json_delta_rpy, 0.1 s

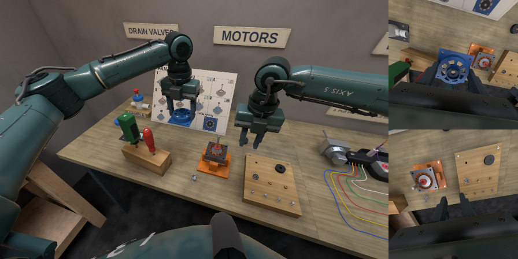R 442 -98 188, 0 -1 -100, -10 -100 1, 30. L 518 127 218, 0 1 -100, -14 -99 -1, 67. Base. Head 10 41. Camera 112 15 511, 74 13 -66, 17 -99 0

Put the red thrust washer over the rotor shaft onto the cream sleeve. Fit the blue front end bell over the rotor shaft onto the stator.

{"right": {"position": {"x": -12.0, "y": -20.1, "z": -7.0}, "rotation": {"roll": 0.1, "pitch": -0.4, "yaw": 4.2}}, "left": {"position": {"x": -2.6, "y": -21.9, "z": 0.3}, "grip": 0.53}}
